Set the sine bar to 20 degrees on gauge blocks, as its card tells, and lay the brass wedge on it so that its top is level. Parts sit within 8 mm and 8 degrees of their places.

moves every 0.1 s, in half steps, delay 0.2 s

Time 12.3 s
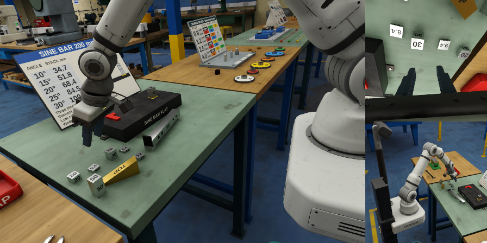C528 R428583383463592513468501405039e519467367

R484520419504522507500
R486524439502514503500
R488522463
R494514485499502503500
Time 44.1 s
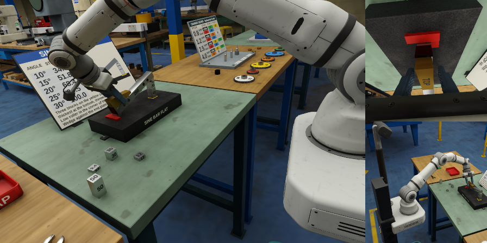C528 R437575433532582547417499556049e502491382

hold
R498484497500500500528
R495466491
R496442484
R500426479
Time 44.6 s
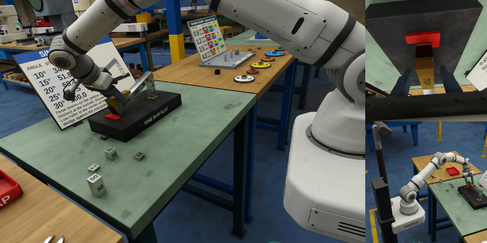C528 R437574433532582547417499556052e502491382

R518416474
R537416472
R563428474
R580444475
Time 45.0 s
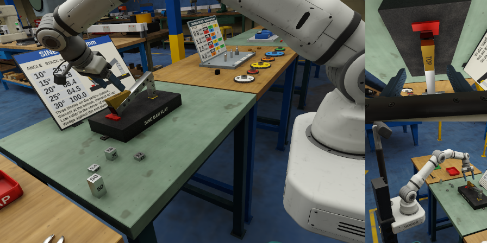C528 R438559429531582547417499556080e506484379

R587458479
R584468482
R567478488
R544486493
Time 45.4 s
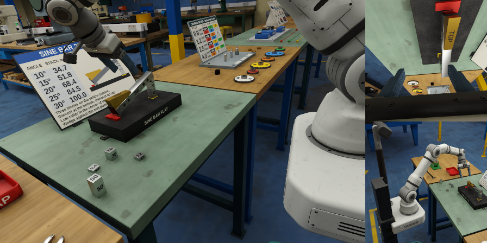C528 R453546423531582548417499556080e520467375

R519494496
R506500499
hold
R500500500
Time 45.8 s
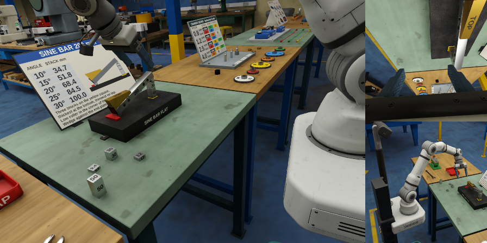C528 R464543421531582548417499556080e529460373

hold
hold
hold
hold
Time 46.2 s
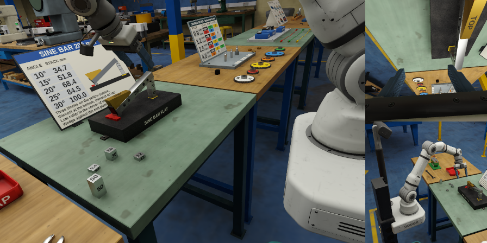C528 R464543421532582547417499556080e529460373

hold
hold
hold
hold
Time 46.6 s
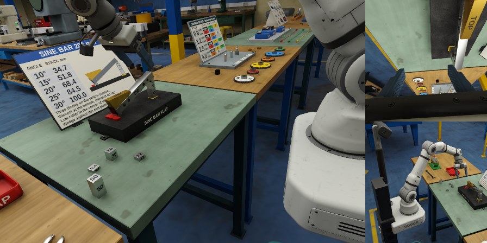C528 R464543421532582547417499556080e529460373

done
